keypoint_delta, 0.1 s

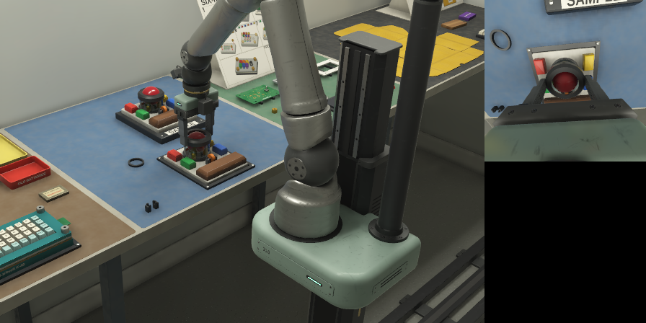R -94 813 1532, 0 100 0, 71 0 70, 76. Base. Camera 883, 2 50 87, 100 -3 0

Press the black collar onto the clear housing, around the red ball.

R500503499507500507492500493 B500500500
